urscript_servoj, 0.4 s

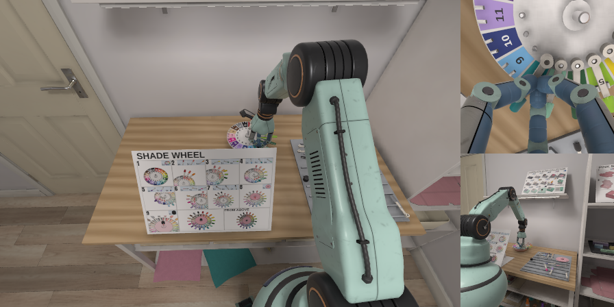R joints 13 48 84 7 45 63, 562 -118 70, 0 7 -100, 15 -99 -6, 0, tips 0 -7 146, 5 4 146, -5 4 146. Torso joints 314. Base. Camera 40 185 741, 59 -20 -78, -33 -95 0
servoj([0.2321, 0.8301, 1.4632, 0.1195, 0.7827, 1.1078])
rq_move(255)
set_thumb([0.000, -0.007, 0.146])
set_index([0.005, 0.004, 0.146])
set_middle([-0.005, 0.004, 0.146])
set_torso([0.314])
set_base([0.000, 0.000, 0.0000])

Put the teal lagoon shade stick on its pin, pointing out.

servoj([0.2319, 0.8425, 1.4612, 0.1207, 0.7728, 1.1059])
rq_move(191)
set_thumb([0.000, 0.019, 0.128])
set_index([-0.026, -0.015, 0.117])
set_middle([0.024, -0.014, 0.118])
